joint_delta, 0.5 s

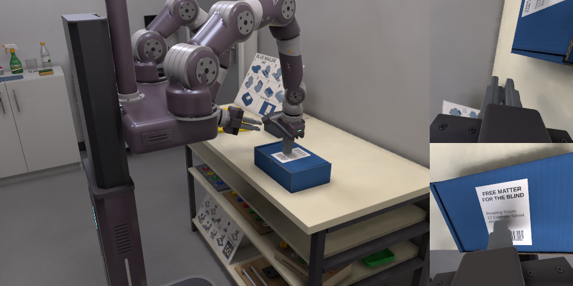R joints -16 55 16 94 51 14 -32, 452 -34 92, 5 20 -98, -1 -98 -20, 0. L joints -1 49 66 91 -12 -97 -91, 432 135 130, 92 -22 -31, -32 0 -95, 12. Torso joints 789. Base. Camera -246 -1017 635, 37 84 -39, 91 -41 -4

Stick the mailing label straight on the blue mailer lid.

R493460595476611483392501 L499501499499501502501500 B500500500
